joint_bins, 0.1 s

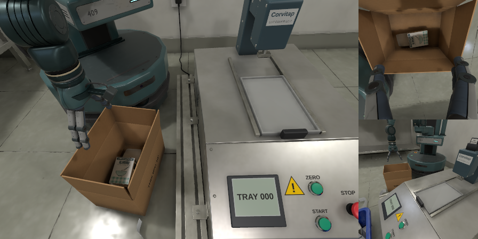R joints 22 13 44 121 1 15 18, 418 -215 296, 1 0 -100, 59 -81 0, 106, tips 0 -64 123, 10 63 123, -10 63 124. Torso joints 169. Camera 778 -247 614, -52 42 -74, 67 74 -5

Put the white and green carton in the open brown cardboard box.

128 128 121 129 128 133 128 255 128 128 128 128 128 128 128 128 128 128
